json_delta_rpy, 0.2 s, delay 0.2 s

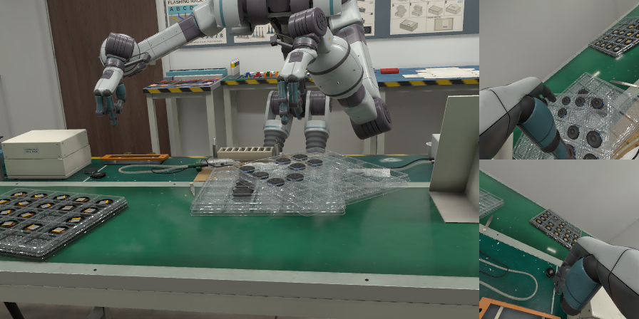R 658 -405 156, 0 0 -100, 100 0 0, 0, tips 30 54 100, 26 61 154, 8 54 93. L 706 190 195, 0 0 -100, -100 0 0, 85, tips 21 14 152, 22 -129 153, 8 -54 93. Base. Camera 1962 519 441, -90 -35 -27, -34 94 -6

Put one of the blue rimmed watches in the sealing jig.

{"left": {"position": {"x": -4.2, "y": 18.4, "z": -22.9}, "rotation": {"roll": -7.8, "pitch": 2.0, "yaw": -11.2}, "grip": 0.58, "thumb": {"thumb_x": 0.1, "thumb_y": -6.9, "thumb_z": 0.3}, "index": {"index_x": 0.5, "index_y": 6.3, "index_z": -0.4}}}
